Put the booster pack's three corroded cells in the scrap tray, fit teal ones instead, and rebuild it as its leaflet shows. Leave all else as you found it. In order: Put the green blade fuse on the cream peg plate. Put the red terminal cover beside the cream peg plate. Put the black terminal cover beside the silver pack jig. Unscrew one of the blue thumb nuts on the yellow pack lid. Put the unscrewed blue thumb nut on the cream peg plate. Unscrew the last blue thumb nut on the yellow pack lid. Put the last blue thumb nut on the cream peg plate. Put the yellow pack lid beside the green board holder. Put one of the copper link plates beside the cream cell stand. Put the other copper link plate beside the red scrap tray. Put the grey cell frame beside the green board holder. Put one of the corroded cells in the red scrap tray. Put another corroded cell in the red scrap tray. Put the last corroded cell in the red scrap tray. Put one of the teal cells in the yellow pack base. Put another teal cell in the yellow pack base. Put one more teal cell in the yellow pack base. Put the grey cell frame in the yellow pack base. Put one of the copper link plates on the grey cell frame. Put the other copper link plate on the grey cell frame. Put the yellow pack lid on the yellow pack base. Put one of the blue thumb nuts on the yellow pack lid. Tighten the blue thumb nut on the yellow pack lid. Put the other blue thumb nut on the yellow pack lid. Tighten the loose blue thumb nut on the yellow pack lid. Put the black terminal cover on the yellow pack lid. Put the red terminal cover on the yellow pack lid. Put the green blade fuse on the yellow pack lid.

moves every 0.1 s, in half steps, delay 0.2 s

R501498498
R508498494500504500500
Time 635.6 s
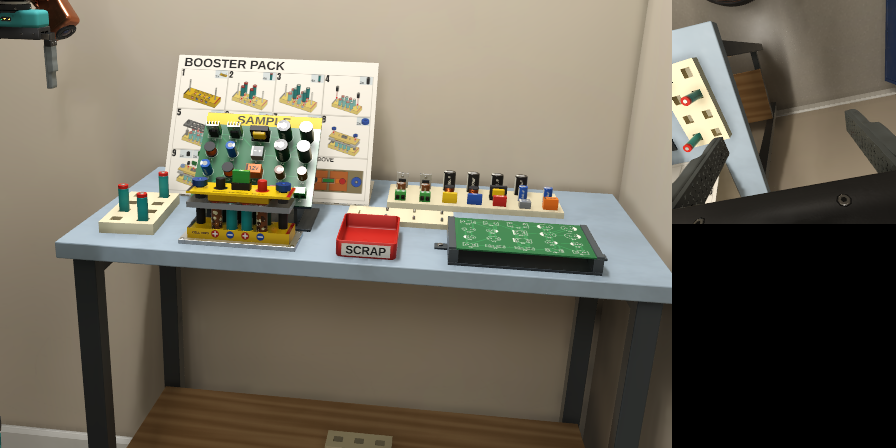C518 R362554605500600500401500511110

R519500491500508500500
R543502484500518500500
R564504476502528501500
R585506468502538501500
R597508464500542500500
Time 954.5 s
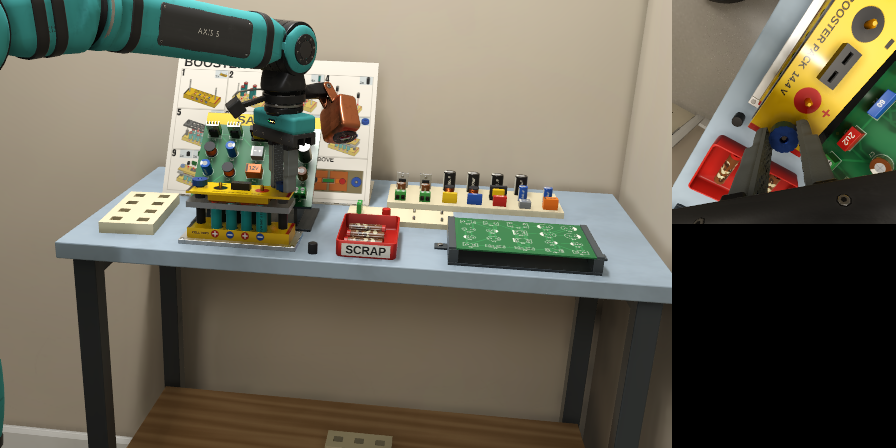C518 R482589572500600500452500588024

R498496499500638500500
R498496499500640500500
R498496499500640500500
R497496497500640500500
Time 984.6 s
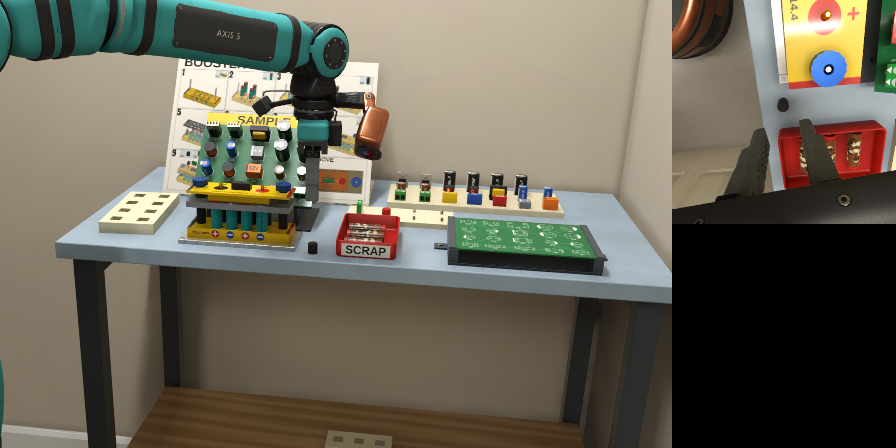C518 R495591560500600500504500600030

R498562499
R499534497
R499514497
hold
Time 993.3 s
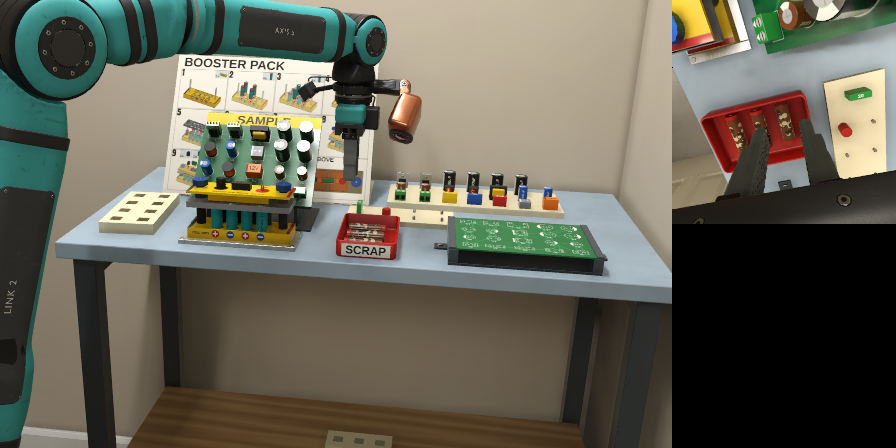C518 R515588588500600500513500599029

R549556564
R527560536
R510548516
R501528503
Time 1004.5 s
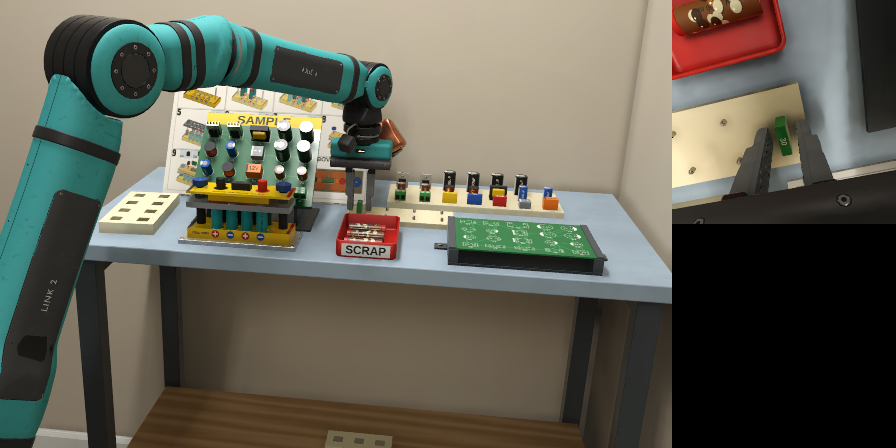C518 R516609610500600500401500513023

hold
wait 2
R498482499
R498464499
R498432499
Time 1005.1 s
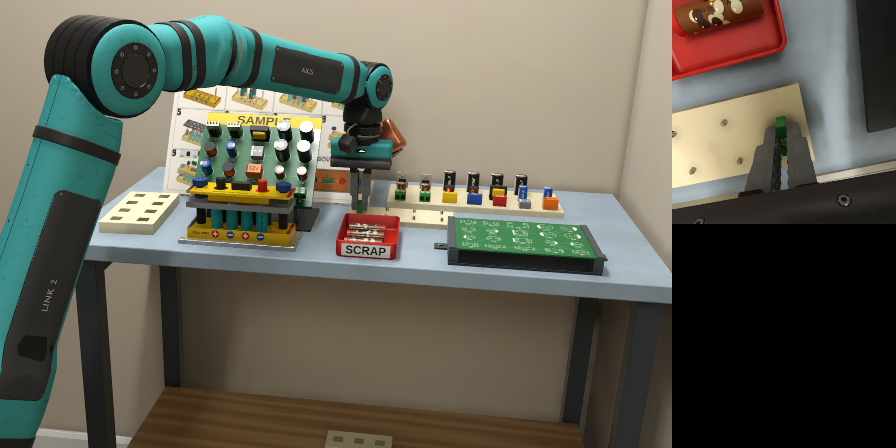C518 R516609610500600500401500513007

R497406497
R493388487500494500500
R491388476500484500500
R484416457500472500500
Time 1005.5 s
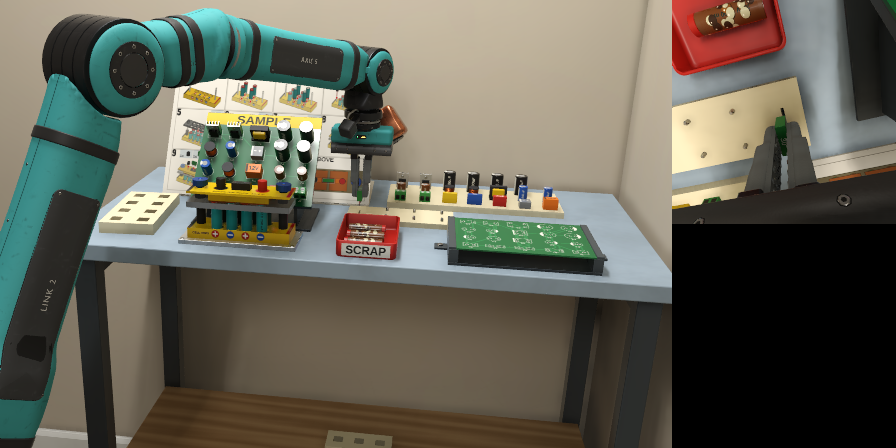C518 R516597610500600500401500513007

R480450443500462500500
R476478436500456500500
R474486435500454500500
R469488440500454500500
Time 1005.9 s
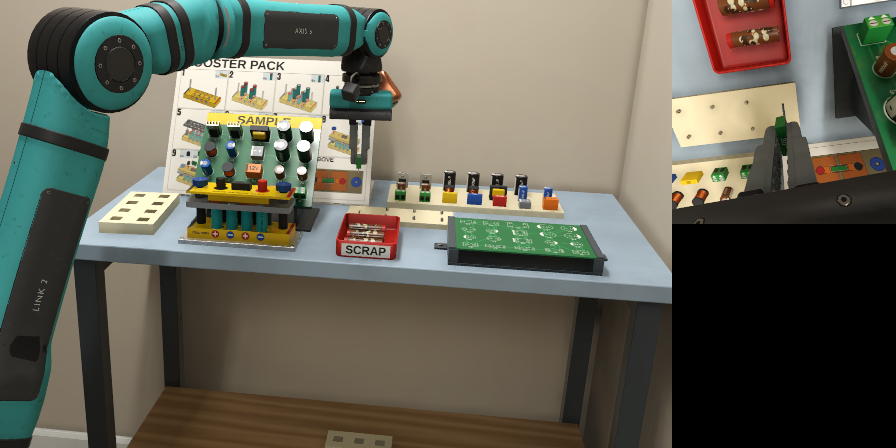C518 R514584603500600500400500496007

R463486444500454500500
R455486450500454500500
R451486457500456500500
R442486465500456500500
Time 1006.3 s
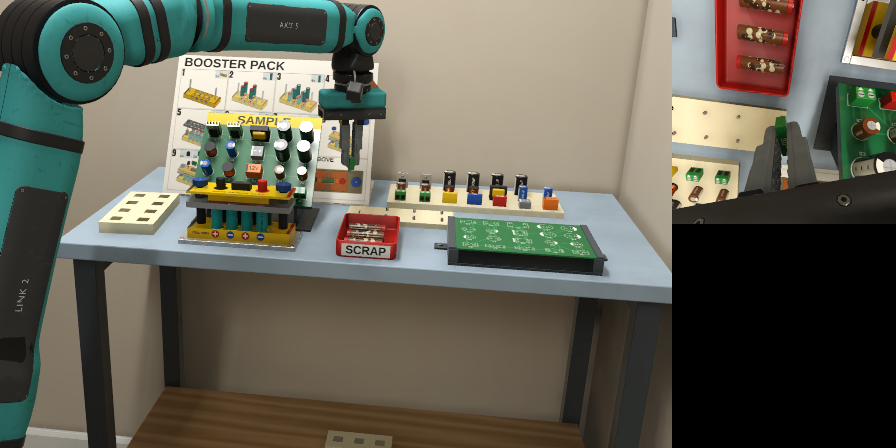C518 R508582592500600500406500466007

R438486470500454500500
R433486473500454500500
R433486475500454500500
R433486475500456500500
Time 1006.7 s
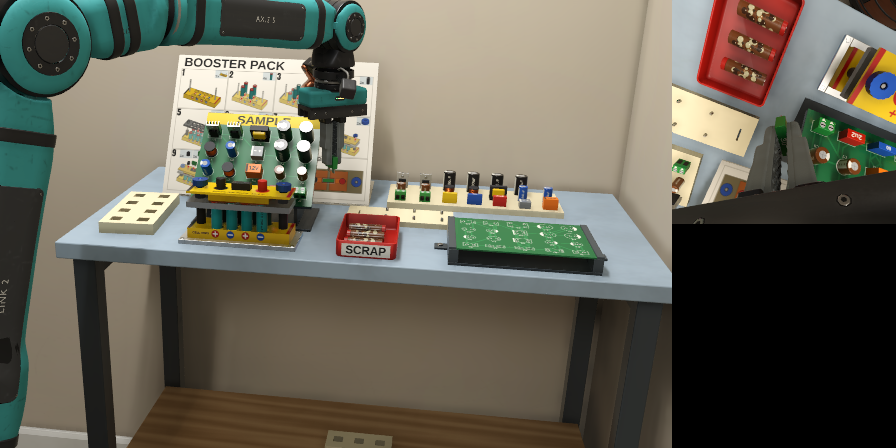C518 R498581586500600501419501442007

R430486476500454500500
R430486476500454500500
R431486474500454500500
R433486475498454499500
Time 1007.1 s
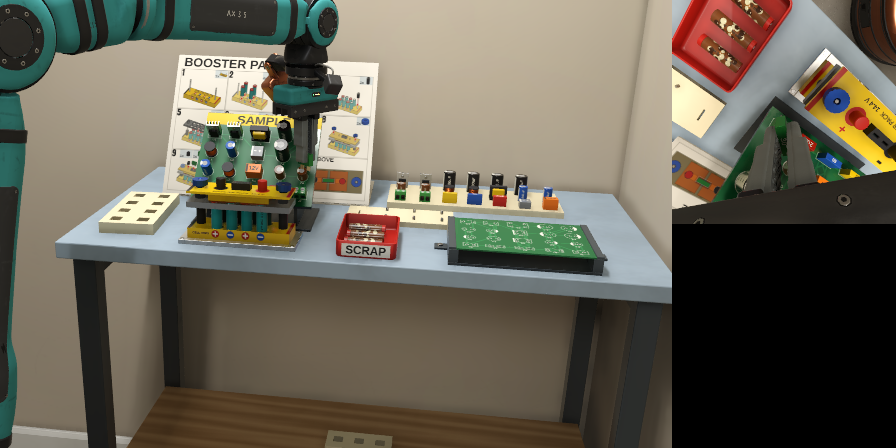C518 R488579583501600501435501424007

R433488475497454501500
R432486476499454502500
R432490476499456502500
R434496477500458500500
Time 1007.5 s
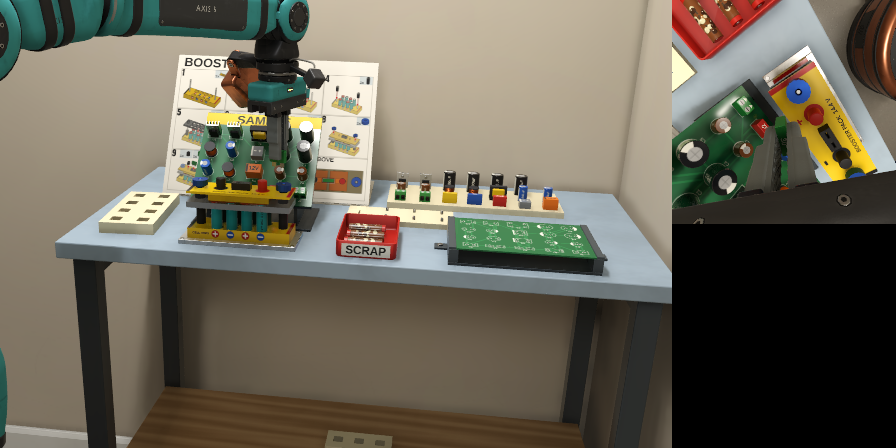C518 R477577578501600500458500409007

R442508478500462500500
R459522485500472500500
R478530491
R492524498
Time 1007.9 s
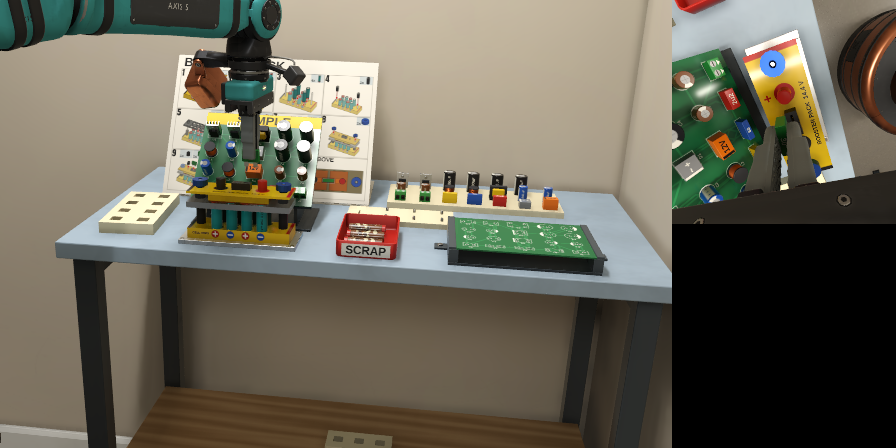C518 R466577575501600500482500402007

R499512497
R499500497
hold
hold
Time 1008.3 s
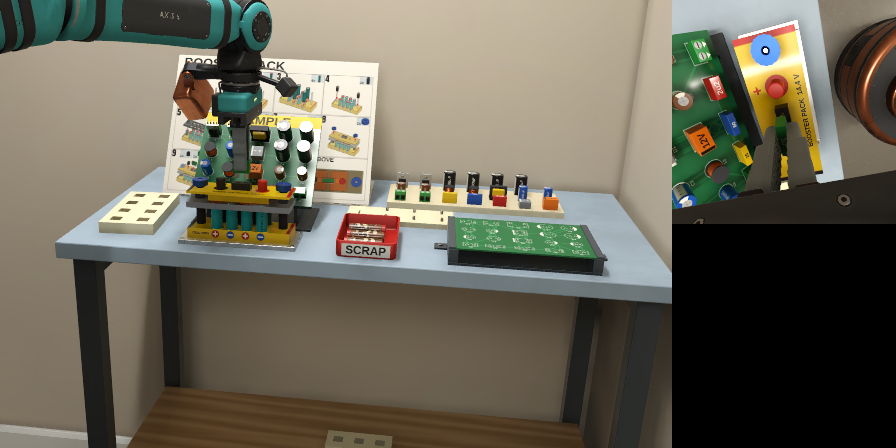C518 R464581574500600500486500401007

R499506497
R497516497
R497524497
R499524497
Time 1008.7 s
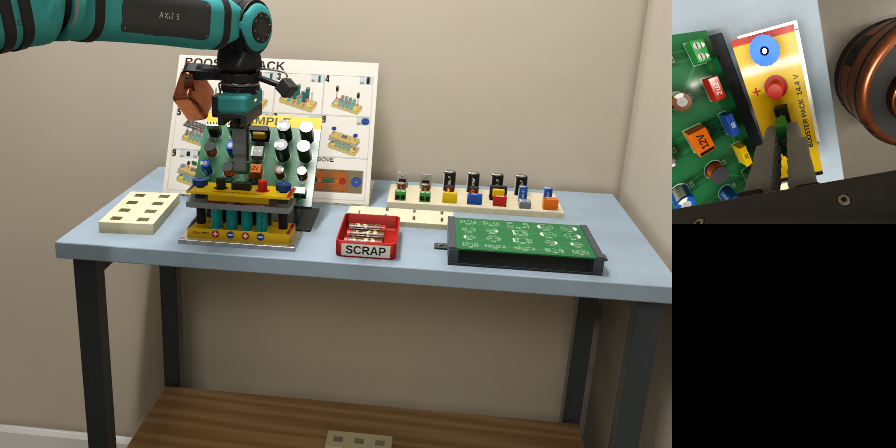C518 R464583574500600500486500401007

R499522497
R499520497
R498524499
R498530499
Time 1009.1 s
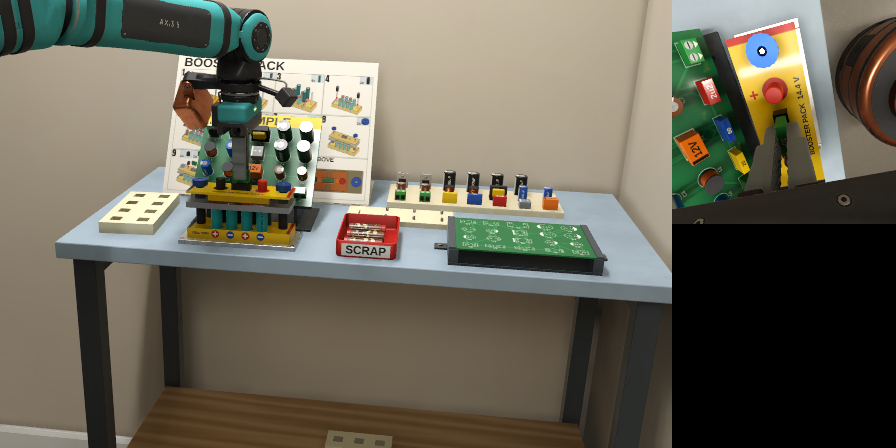C518 R464585574500600501486501401007

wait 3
R499520497
R499510497
R499500497
R499492497
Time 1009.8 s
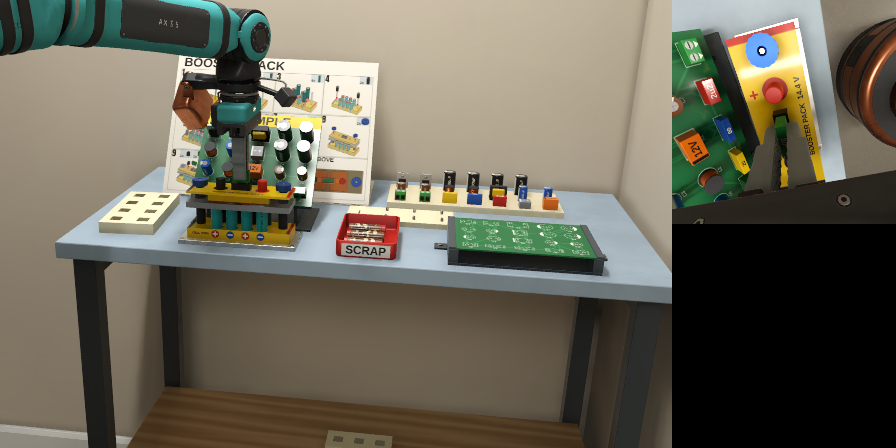C518 R464585574501600500486500401007

R499490497
hold
R499492497
hold
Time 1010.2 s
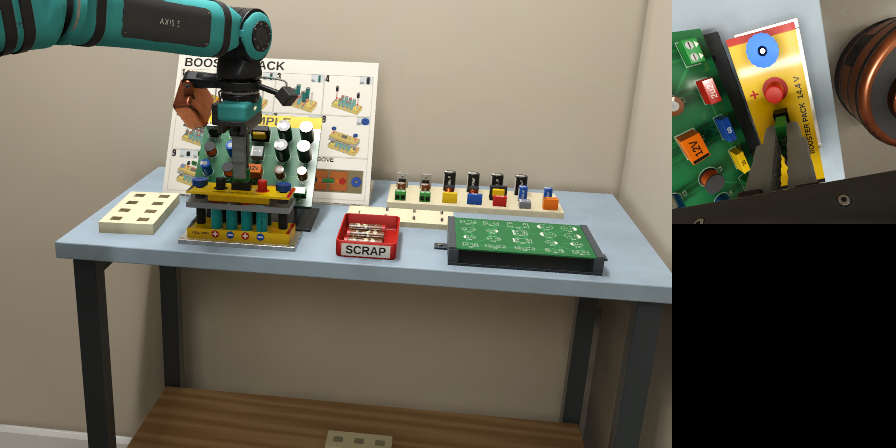C518 R464584574500600500486500401007

hold
R499492497
R499486497
R499480497
R498480499
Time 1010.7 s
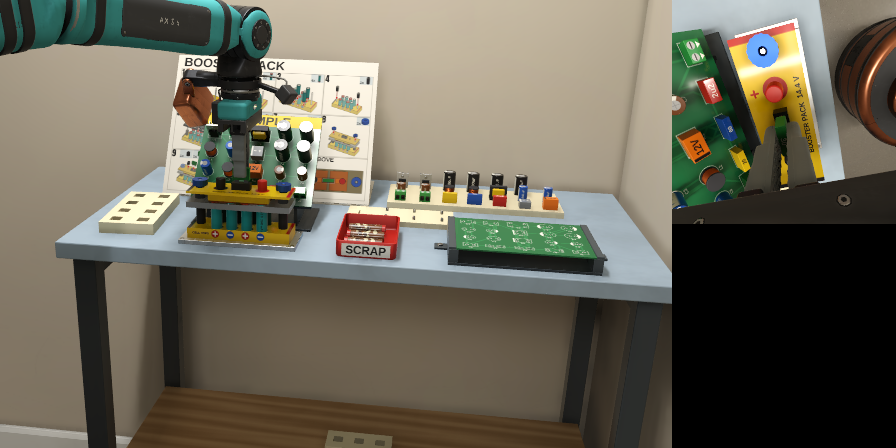C518 R464584574500600500486500401007

R498486499
hold
hold
hold
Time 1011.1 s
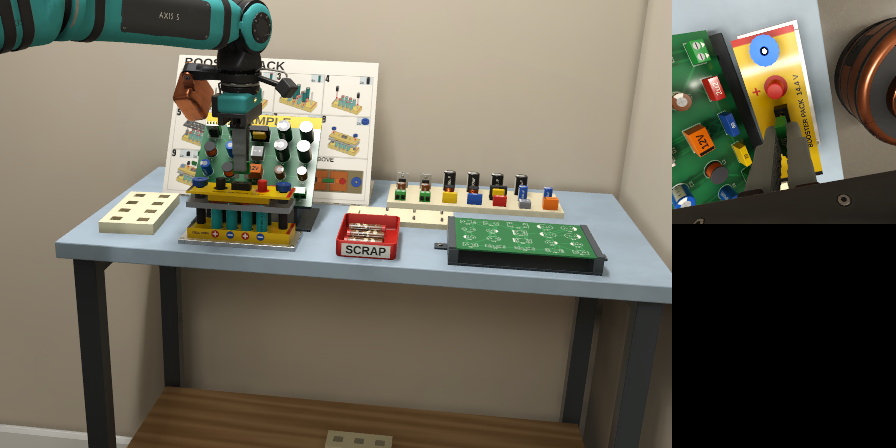C518 R464581574500600500486500401007

R499508497
R499520497
R499526497
R498526499
R498524499
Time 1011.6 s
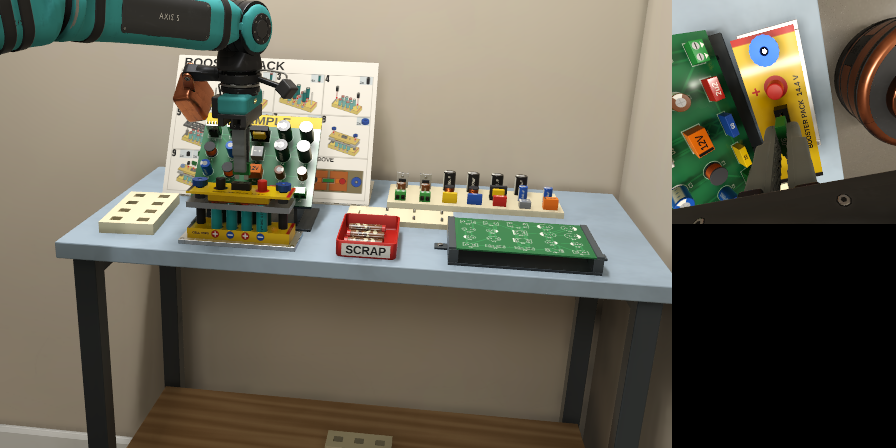C518 R464583574500600500486500401007

R498522499
R498530499
R498536499
hold
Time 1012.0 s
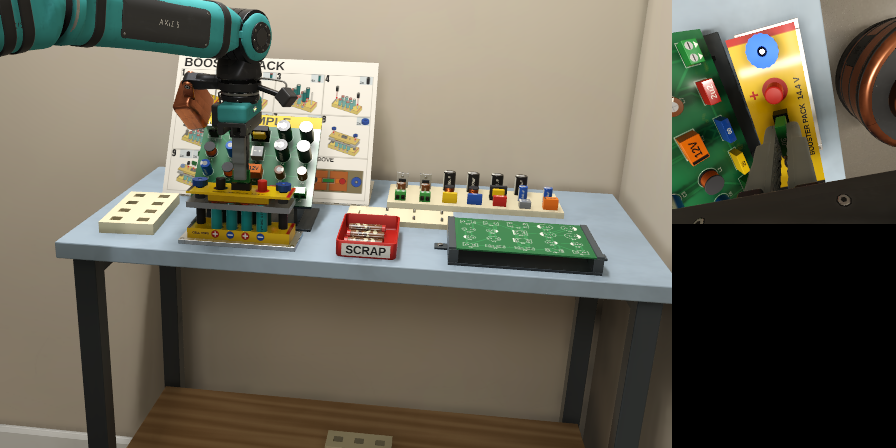C518 R464585574501600500486501401007

R498536499
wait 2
R499524497
R499512497
R499500497
R499490497
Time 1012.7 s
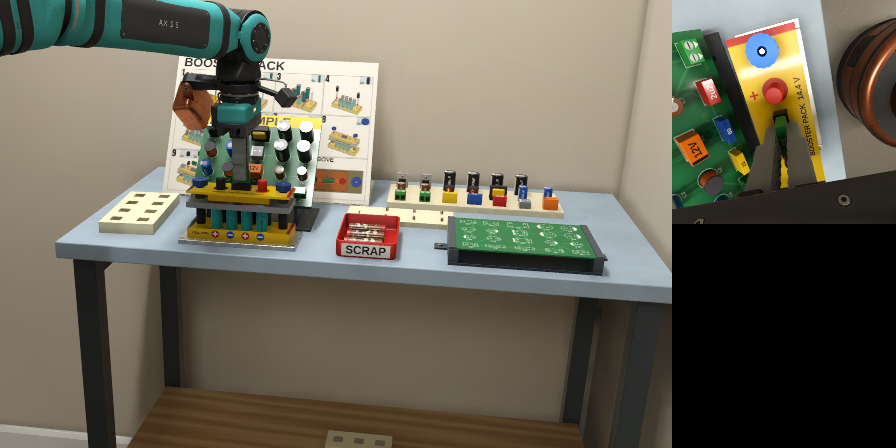C518 R464585574501600501486501401007

R499488497
hold
hold
R497494497500500500516
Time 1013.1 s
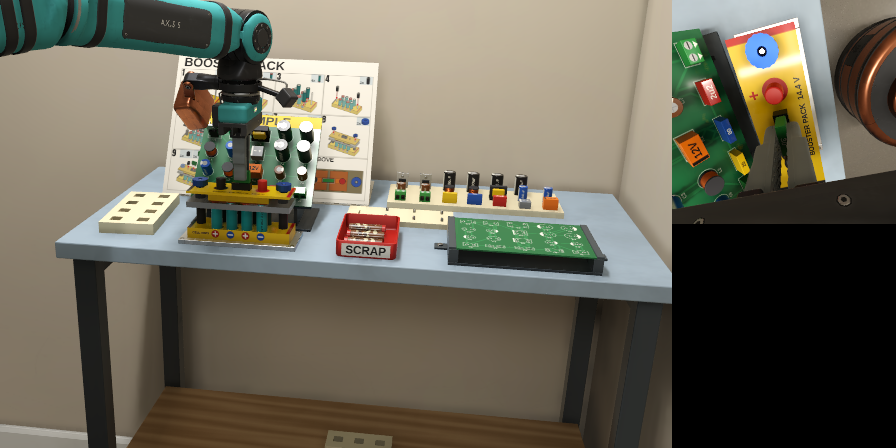C518 R464585574500600500486500401007

R496498499
R498502499
R500500500
R499484497
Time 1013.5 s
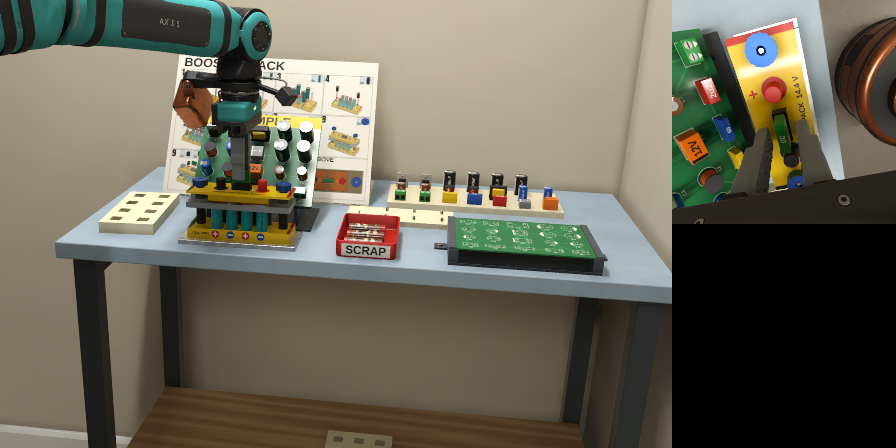C518 R464585574500600500486500401023

R499466497
R498438493
R496420486500500500540
R493408462500500500540
